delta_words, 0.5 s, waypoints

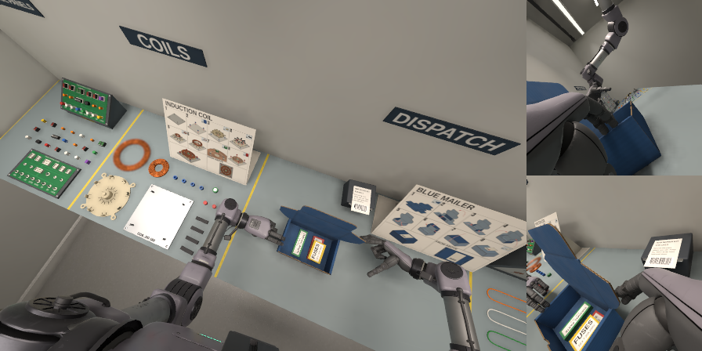R 365 780 -8, -82 54 -19, -6 26 96, 96, tips 15 -12 123, 26 105 125, 5 107 125, -11 40 66, -27 38 59. L 39 871 61, 58 79 -22, -73 62 28, 75, tips 15 -3 125, 25 -93 125, 5 -93 125, -11 -40 66, -27 -38 60. Base. Camera 1788, 0 93 36, 100 0 0

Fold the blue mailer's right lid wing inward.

R left 53 down 1 near 36 tipaway 5 cw 19 tipleft 8t500500500i500501500m500500500r500500500l500500500 L left 2 down 9 near 2 tipleft 2 close 17t500500500i498517500m500515500r500500499l500500500 B500500500
